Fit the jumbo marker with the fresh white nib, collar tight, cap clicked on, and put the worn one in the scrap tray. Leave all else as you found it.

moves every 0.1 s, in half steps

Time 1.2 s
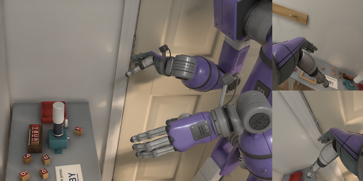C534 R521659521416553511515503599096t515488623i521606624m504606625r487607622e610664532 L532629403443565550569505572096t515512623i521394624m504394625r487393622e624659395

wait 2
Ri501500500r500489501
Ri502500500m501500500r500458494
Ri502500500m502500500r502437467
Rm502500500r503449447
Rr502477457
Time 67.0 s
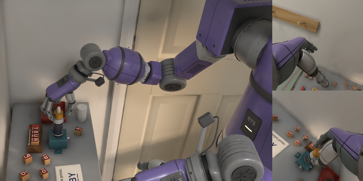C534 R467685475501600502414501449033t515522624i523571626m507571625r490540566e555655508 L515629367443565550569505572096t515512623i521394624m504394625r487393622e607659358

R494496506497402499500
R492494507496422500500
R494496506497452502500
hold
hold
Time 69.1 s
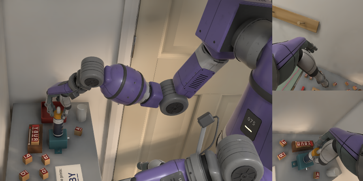C534 R466685476500600499416501554022t515528624i525563625m506565625r490540560e555663486 L515629367443565550569505572096t515512623i521394624m504394625r487393622e607659358

R499500498502604499500e451488424
R500500500502606499500
R500500500502602499500r500501498
R500500500502604499500
R499500498502604499500
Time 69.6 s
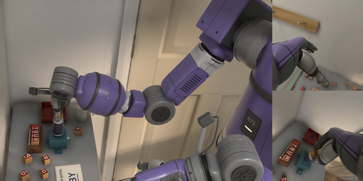C534 R465685476499600500495500600022t515528624i525563625m506565625r490542557e541656465 L515629367443565550569505572096t515512623i521394624m504394625r487393622e607659358

R500498500500604500500i497491497m500491497r500501498e428432429
R498498501500604500500e425416428
R500500500499602498500e422404442
R501500497501590497500e427408471
R501500497500574500500e440422496
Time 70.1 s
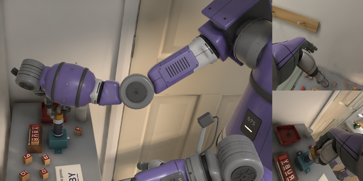C534 R466685476500600500573500568022t515528624i524563625m507565625r490543555e523636451 L515629367443565550569505572096t515512623i521394624m504394625r487393622e607659358

R498500497500544500500
hold
hold
hold
R499500498t500512496i499492498m499493497
R499500498498496501500t500504499i500497499m500497499
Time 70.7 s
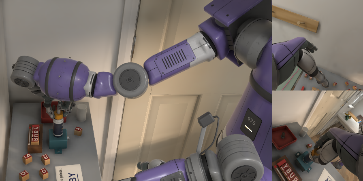C534 R465685476500600500581500558022t516528624i524564625m507566626r490543555e518630452 L515629367443565550569505572096t515512623i521394624m504394625r487393622e607659358

R499500498498490501500t500499500i500501500m500501500
R499500498500482500500t500498500
R499500498500466500500t500498500i499501500m500501500
R500500500500448500500t500497500i499501500m500502500
R499500503500426500500t500496500i499504499m500504499r500499502e562570487
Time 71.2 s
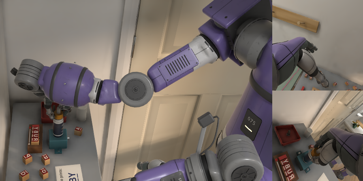C534 R466685476500600500565500576028t516525624i524568626m507568626r490543555e523635448 L515629367443565550569505572096t515512623i521394624m504394625r487393622e607659358

R499500503500408500500t499497500r500499505e575586509
R500502500500398500500m500502500r500497506e583588528
R502500499500394500500r500498507e581580548
R502502499500396500500m500499500r500499505
R500500500500398500500r500500504e569556562
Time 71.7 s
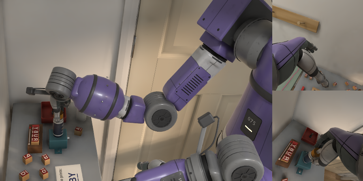C534 R466685476500600500482500598034t515523624i523571625m507572625r490540564e543656456 L515629367443565550569505572096t515512623i521394624m504394625r487393622e607659358

R500498500500398500500e560546587
R499498503500398500500e547534628
R499500503498398501500e539518635
R502502503497396499500
R501498502497398499500
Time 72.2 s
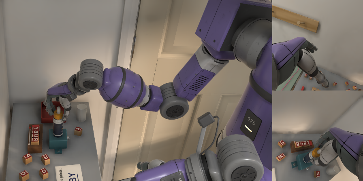C534 R466685476500600501410500543033t515523624i523571625m507571625r490540566e556663485 L515629367443565550569505572096t515512623i521394624m504394625r487393622e607659358

R499498503500400500500
R496498505498400501500
R497500506497400499500
R497498506497396499500
R497498506497400499500
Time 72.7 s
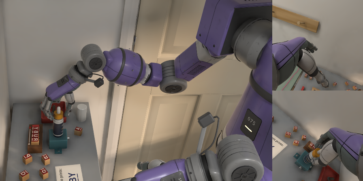C534 R466685475500600501411501454033t515523624i523571625m507571625r490540566e555655509 L515629367443565550569505572096t515512623i521394624m504394625r487393622e607659358

R495496507497410499500e452452540
R494496506497426499500e454464516
R496496505498456501500
hold
hold
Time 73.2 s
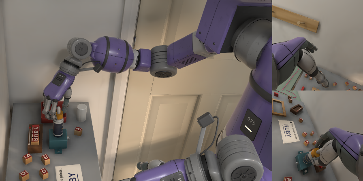C534 R466685476499600500448500415033t515523624i523571625m507571625r490540566e547647514 L515629367443565550569505572096t515512623i521394624m504394625r487393622e607659358

hold
Rt500503500i501499500m500498500
R497502499500504500500t500505500i501497500m500495500
R500502500500510500500
R500500500500516500500t500505500i500497500m500495500
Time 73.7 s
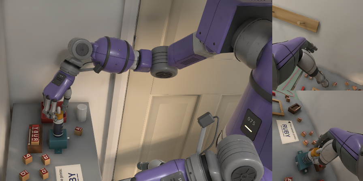C534 R466685476499600500444500417027t515526625i524568625m507567625r490540566e547647514 L515629367443565550569505572096t515512623i521394624m504394625r487393622e607659358

R500500500500532500500t500499500i500497501m500495500
R500500500499550498500i500497501m499500500
R501502497499574498500i500496501
R502502499502592499500i500494500e540546453
R502500499501602502500t500504499i499497499m500497499
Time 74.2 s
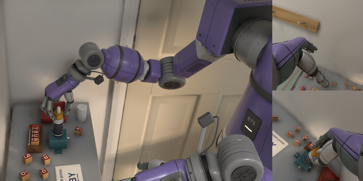C534 R466685476501600500407500464026t515525625i525564626m506567625r490540566e555654510 L515629367443565550569505572096t515512623i521394624m504394625r487393622e607659358

R500500500501606502500t501511498i499495498m500494498r500500499
R498500501500606500500t501517496i498492497m500491497r500500497
R498500501502602499500t501517496i498491497m500491497
R500500500502604499500t501517495i498491497m500491497r500500497
R500500500502606499500r500500497e466502402
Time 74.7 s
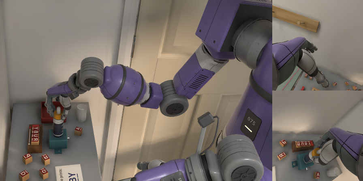C534 R466685476500600499416501555022t515528624i524564625m506565625r490540562e555663485 L515629367443565550569505572096t515512623i521394624m504394625r487393622e607659358

R500500500502602499500e451488429
R500500500502602499500i499490497r500500497
R500500500502604499500
R500500500502604499500r500501497
R500500500502606499500
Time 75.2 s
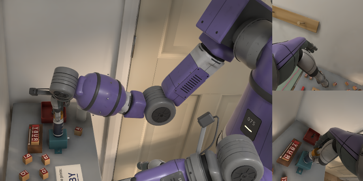C534 R465685476500600499495501600022t515528624i525564625m506565625r490541558e542657465 L515629367443565550569505572096t515512623i521394624m504394625r487393622e607659358

R498500501502606499500e425432435
R498500501500604500500i498491497m500490496r500501499e425418435
R498500501500600500500e423404448
R499500498499590498500e428406472
R499500498500574500500i498492498r500501499e440422500
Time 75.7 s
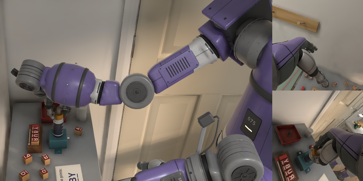C534 R465686476500600500573500568022t515528624i524564625m507565625r490542557e523636451 L515629367443565550569505572096t515512623i521394624m504394625r487393622e607659358

R499500498500544500500
R499498498500516500500
R499500498
hold
Rt501511497i499492498m499492497
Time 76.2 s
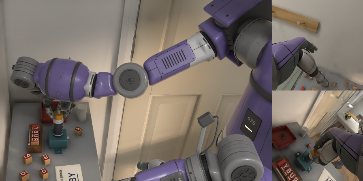C534 R465685476500600501582499558022t516528624i524565626m507566625r490543556e518630453 L515629367443565550569505572096t515512623i521394624m504394625r487393622e607659358

R499500498498496501500t500504499i500497499m500497499
R499500498498494501500t500499500i500501500m500501500
R499500498498490501500t499499500
R497500499500484500500t499498500i499501500m500502500
R498500501500468500500t499497500i499501500m500502500
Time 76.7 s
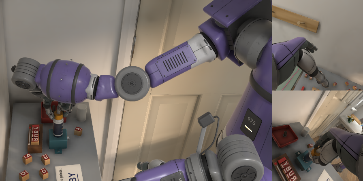C534 R465685476500600500576500565027t515527624i525568626m507569626r490543556e519631451 L515629367443565550569505572096t515512623i521394624m504394625r487393622e607659358

R501502502500448500500t500496500i499503499m500503499
R501502502500422500500t500498500m500503499
R499500503500402500500t500499500m500502500e579588505
R500500500500392500500t500499500i500502500r500498504e587594530
R502502499500390500500i500501500m500499500r500497506
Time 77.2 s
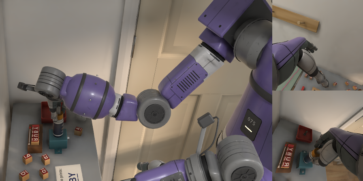C534 R465685476500600500508500600033t515524624i524571625m507572626r490542558e536649451 L515629367443565550569505572096t515512623i521394624m504394625r487393622e607659358

R502500499500392500500r500497507
R500500500500390500500r500499506e576558562
R499498503500394500500e558548612
R500498504500392500500r500501503e545532659
R502500503499392498500e537512654
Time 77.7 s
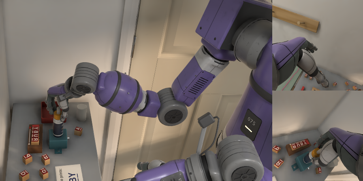C534 R466685476500600501421499561033t515523624i524571625m507571625r490540566e553663474 L515629367443565550569505572096t515512623i521394624m504394625r487393622e607659358

R501500502497390499500
R498500501497390499500
R499500503498392501500
R499498505498394501500
R497498506497394499500
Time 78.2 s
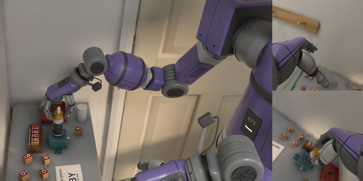C534 R466686475500600501406500467033t515523624i524571625m507571625r490540566e557658504 L515629367443565550569505572096t515512623i521394624m504394625r487393622e607659358

R495496507497392499500
R494496506497396499500e444444547
R494496506497404499500e440454521
R496496505497422499500
R496496505498454501500
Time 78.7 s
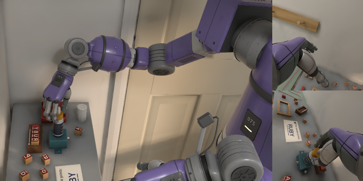C534 R466685476500600500460500408033t515523624i524571625m507571625r490540566e545645515 L515629367443565550569505572096t515512623i521394624m504394625r487393622e607659358

R498496504500482500500
hold
hold
R498500501500504500500t500501500i500498500m500497500
R497500499500506500500t500504500i500495500m500495500
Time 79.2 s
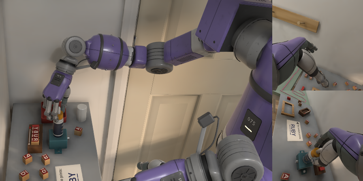C534 R466685476500600500462500407031t515524624i524570625m507569625r490540566e543644515 L515629367443565550569505572096t515512623i521394624m504394625r487393622e607659358

R500500500500510500500
R500500500500514500500i500495500m500495500
R500500500500532500500t500498500i500495500m500495500
R500500500500552500500i500495500m499500500
R502502499500578500500t501508498i499497499m499497498r500500499
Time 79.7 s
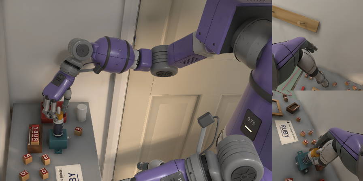C534 R465685476500600500436500423026t515524624i524564626m506565626r490540566e547647515 L515629366443565550569505572096t515512623i521394624m504394625r487393622e607659358

R502502499500598500500t501518496i499494498m499493497r500500497e555548470
R500500500500608500500t502525493i498490496m500489495
R500500500500614500500t502522493r500500497
R499500498501612502500t502522493i498488496m500488495r500500497e515548403
R499500498501614502500
